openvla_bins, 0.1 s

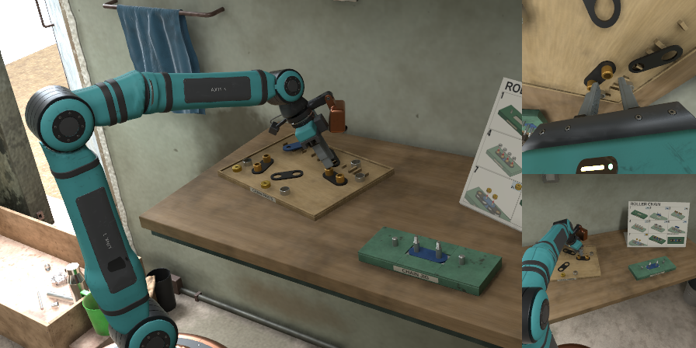R 170 -38 1938, 53 77 35, 11 -48 87, 33. Camera 1809, -14 -87 -46

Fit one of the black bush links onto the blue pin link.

128 131 130 128 128 128 77
